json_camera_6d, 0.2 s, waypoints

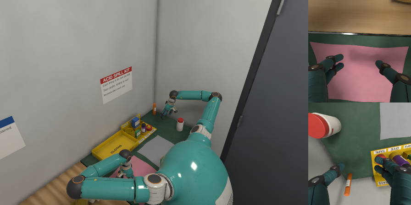R 104 108 1600, -20 71 68, -74 35 -58, 70, tips 0 -44 145, 12 43 147, -12 43 147. L -166 494 1178, -2 85 53, -78 -34 52, 76, tips 0 47 145, 12 -46 146, -12 -46 146. Base. Camera 1117, 3 -84 -55
{"right": {"position": [0.104, 0.108, 1.600], "rotation": [0.647, 0.615, -0.451, -0.735, 0.347, -0.582], "gripper": 0.070, "thumb": [0.000, -0.044, 0.145], "index": [0.012, 0.043, 0.147], "middle": [-0.012, 0.043, 0.147]}, "left": {"position": [-0.166, 0.494, 1.178], "rotation": [-0.622, 0.406, -0.669, -0.783, -0.343, 0.519], "gripper": 0.076, "thumb": [0.000, 0.047, 0.145], "index": [0.012, -0.046, 0.146], "middle": [-0.012, -0.046, 0.146]}, "base": [0.000, 0.000, 0.000]}

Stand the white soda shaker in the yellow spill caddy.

{"right": {"position": [0.168, 0.107, 1.601], "rotation": [0.606, 0.638, -0.474, -0.770, 0.322, -0.551], "gripper": 0.071, "thumb": [0.000, -0.044, 0.145], "index": [0.012, 0.044, 0.147], "middle": [-0.012, 0.044, 0.147]}, "left": {"position": [-0.166, 0.494, 1.178], "rotation": [-0.622, 0.406, -0.670, -0.783, -0.344, 0.519], "gripper": 0.076, "thumb": [0.000, 0.047, 0.145], "index": [0.012, -0.045, 0.147], "middle": [-0.012, -0.045, 0.147]}, "base": [0.000, 0.000, 0.000]}
